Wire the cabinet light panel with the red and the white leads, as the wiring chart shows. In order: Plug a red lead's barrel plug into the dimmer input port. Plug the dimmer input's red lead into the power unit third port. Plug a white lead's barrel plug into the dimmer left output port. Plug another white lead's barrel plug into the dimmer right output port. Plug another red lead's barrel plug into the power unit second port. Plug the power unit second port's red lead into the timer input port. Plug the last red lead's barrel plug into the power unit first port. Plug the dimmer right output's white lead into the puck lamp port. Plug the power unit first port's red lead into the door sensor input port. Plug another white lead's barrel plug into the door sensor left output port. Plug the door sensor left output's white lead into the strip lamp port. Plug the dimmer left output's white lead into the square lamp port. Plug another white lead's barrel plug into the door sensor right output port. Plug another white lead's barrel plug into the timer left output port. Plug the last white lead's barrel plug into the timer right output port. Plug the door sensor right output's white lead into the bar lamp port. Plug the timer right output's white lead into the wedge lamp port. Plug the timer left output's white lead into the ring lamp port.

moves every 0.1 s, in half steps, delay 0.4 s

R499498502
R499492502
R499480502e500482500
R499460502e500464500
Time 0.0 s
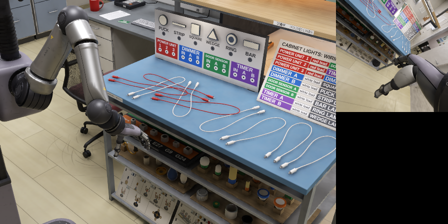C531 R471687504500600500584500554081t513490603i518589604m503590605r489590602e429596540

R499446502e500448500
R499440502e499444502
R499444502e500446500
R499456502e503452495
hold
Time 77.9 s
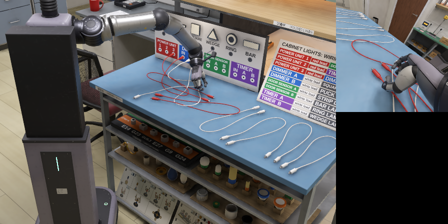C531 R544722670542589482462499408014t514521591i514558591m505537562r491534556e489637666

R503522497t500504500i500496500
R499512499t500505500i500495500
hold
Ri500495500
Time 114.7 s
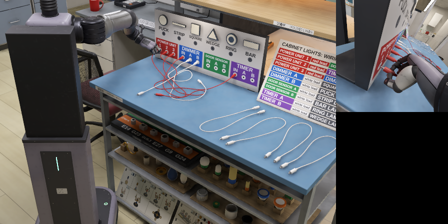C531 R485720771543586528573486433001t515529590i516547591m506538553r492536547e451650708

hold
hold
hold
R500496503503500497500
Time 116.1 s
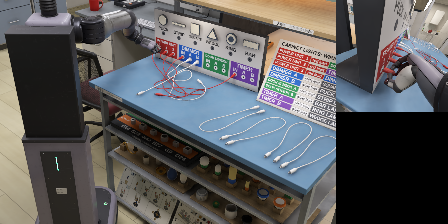C531 R486719773547580536574486434001t513529590i515548591m506538553r492536547e450651709

R500498503
R496498498
R493498495
R493498493
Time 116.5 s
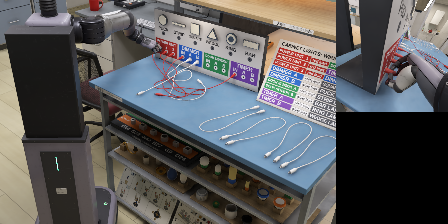C531 R487719774548580537574486434000t511530589i515548592m506538553r492536547e448652709

hold
hold
R494498497
hold
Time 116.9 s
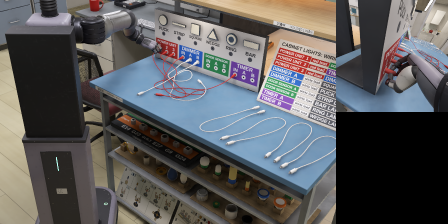C531 R487719774548580537574486434001t512530590i515548592m506538553r492536547e450651709

hold
Ri505479485
Rt504516491i504484489m500499502r500500502
Rt502504497i501497496m500500505r500499504
Rt501494501i499507499m500498507r500497506
Rt501492502i499509500m500499507r500498506
Rt501491502i499509500m499499505r500500505
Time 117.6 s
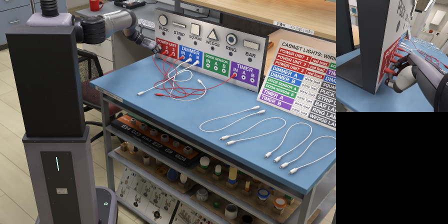C531 R487719774548580537574486434001t513530590i515548592m506538553r492536547e450650709

Rt500495500r500501504
Rt500499499i500501500r500501504
R499498496m500501502
R488486487r500500502
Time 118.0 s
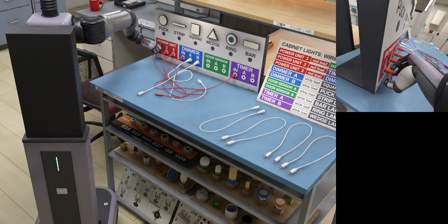C531 R486719774548580537574486434006t514526591i515553591m506536559r492533552e450650709

R476472474
R480458445499492501500
R493452416498480504500m500500499r500500498e600422440
R529458387498462507500e637420395
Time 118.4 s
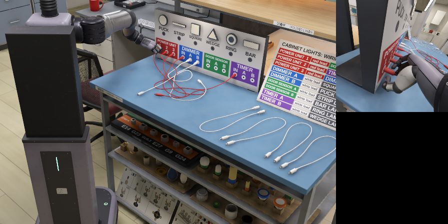C531 R486719773548580537574486434013t514522591i514557591m505536562r492534557e450650709

R561470368497446511500e658440346
R577484369495440513500
R580496377495442513500
R575502393494448511500
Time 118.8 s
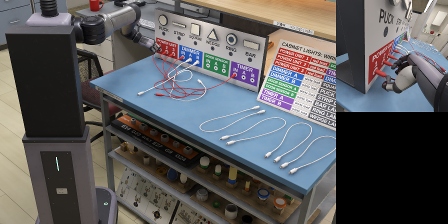C531 R483714767546580538576486437013t514522590i514557591m505537563r492534557e459641705

R566510409495454510500
R563514420495458510500e528636289
R567516425495458507500e495630309
R588514413494456505500e470600320
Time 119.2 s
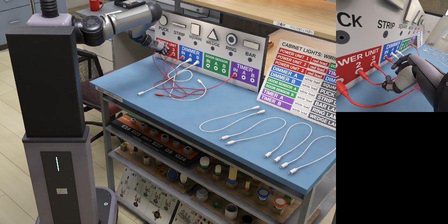C531 R495710747528583548593490463013t514522590i514557591m505537562r492534556e483634678

R610516398493450504500
R625520388493448504500
R629524386493448501500
R620524397496454501500
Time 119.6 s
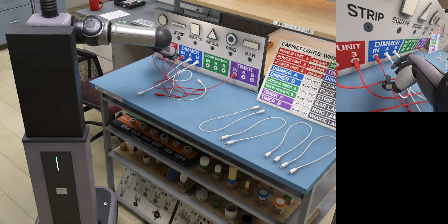C531 R505712733509586550599496489013t514522590i514557591m505537562r492534556e491652643

R606522411496460501500
R588518430497472500500e507454499
R570514446
R550512462500494497500
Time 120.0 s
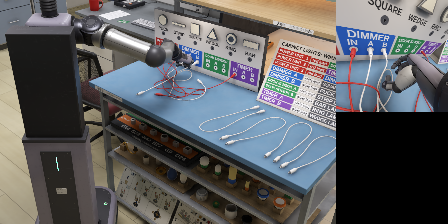C531 R523716716492588547598500517013t514522590i514557591m505537562r492534556e485658620

R534508474
R518504487
R506502495
hold
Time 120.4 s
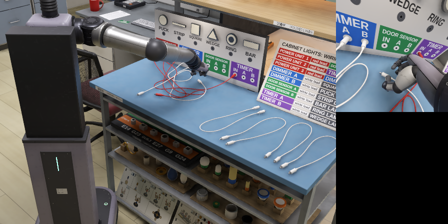C531 R539720703483589543594501535013t514522590i514557591m505537562r492534556e486651618

hold
hold
hold
hold
